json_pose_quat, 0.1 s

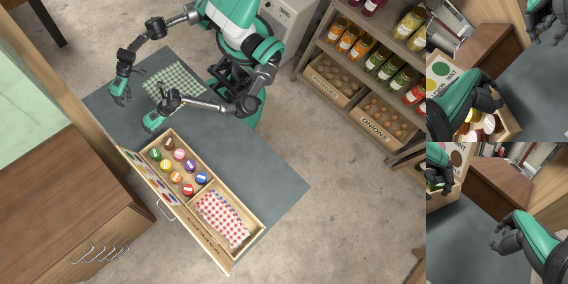R 743 -89 121, 4 16 -99, 98 20 7, 11, tips 15 28 124, 15 65 125, 6 43 74, -10 40 66, -22 39 60. L 732 92 121, 7 -2 -100, -96 25 -7, 10, tips 15 -29 124, 15 -65 126, 7 -43 74, -10 -40 66, -21 -39 59. Base. Camera 928 627 1264, -29 -24 -93, -73 68 5
{"right": {"position": [0.743, -0.089, 0.121], "rotation": [0.034, -0.628, -0.774, -0.076], "gripper": 0.011, "thumb": [0.015, 0.028, 0.124], "index": [0.015, 0.065, 0.125], "middle": [0.006, 0.043, 0.074], "ring": [-0.010, 0.040, 0.066], "little": [-0.022, 0.039, 0.060]}, "left": {"position": [0.732, 0.092, 0.121], "rotation": [0.022, -0.610, 0.792, -0.029], "gripper": 0.010, "thumb": [0.015, -0.029, 0.124], "index": [0.015, -0.065, 0.126], "middle": [0.007, -0.043, 0.074], "ring": [-0.010, -0.040, 0.066], "little": [-0.021, -0.039, 0.059]}, "base": [0.000, 0.000, 0.000]}

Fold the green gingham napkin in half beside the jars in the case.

{"right": {"position": [0.744, -0.088, 0.121], "rotation": [0.034, -0.628, -0.774, -0.075], "thumb": [0.015, 0.029, 0.124], "index": [0.015, 0.064, 0.125], "little": [-0.021, 0.039, 0.059]}, "left": {"position": [0.732, 0.093, 0.121], "rotation": [0.021, -0.610, 0.792, -0.030], "thumb": [0.015, -0.028, 0.125], "index": [0.015, -0.064, 0.125], "middle": [0.006, -0.044, 0.074], "ring": [-0.010, -0.040, 0.065]}, "base": [-0.001, -0.030, -0.001]}
